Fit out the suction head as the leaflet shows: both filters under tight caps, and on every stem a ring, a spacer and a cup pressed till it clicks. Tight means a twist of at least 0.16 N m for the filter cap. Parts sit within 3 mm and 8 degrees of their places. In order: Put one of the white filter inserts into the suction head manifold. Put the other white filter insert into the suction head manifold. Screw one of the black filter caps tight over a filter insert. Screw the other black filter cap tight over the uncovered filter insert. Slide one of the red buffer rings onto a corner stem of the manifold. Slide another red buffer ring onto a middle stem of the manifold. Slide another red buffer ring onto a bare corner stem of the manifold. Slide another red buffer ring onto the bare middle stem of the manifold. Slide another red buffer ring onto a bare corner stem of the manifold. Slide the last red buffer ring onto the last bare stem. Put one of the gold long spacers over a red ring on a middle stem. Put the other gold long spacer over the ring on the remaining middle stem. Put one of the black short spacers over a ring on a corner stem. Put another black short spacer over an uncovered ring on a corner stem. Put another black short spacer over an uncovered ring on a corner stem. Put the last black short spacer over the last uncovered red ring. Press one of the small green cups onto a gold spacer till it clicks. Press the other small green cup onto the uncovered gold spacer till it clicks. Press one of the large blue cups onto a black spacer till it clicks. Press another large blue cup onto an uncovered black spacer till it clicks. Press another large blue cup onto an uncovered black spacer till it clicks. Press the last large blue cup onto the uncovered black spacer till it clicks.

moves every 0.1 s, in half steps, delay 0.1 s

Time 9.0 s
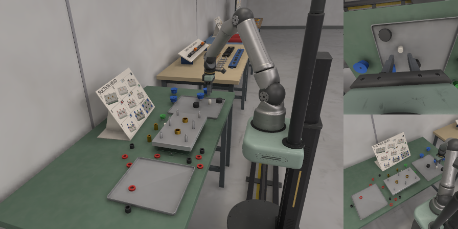C526 R557657640500600500466500406038e586539578

R500510500
R502522501
R502538501
R502546501
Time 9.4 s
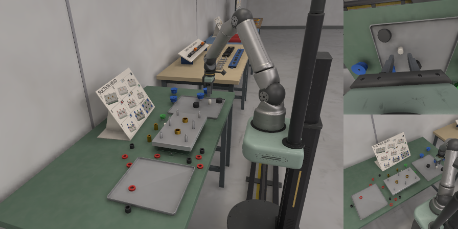C526 R557662641500600500466500406038e585541581

R500546500
R500536500
R500524500
R502524501500500500462
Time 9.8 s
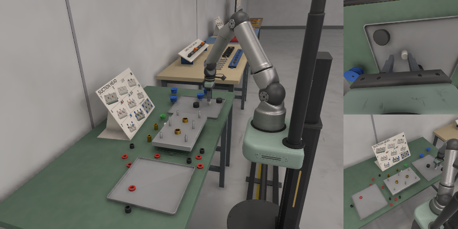C526 R557668641500600500466500406038e583543584

hold
hold
R504526501
hold
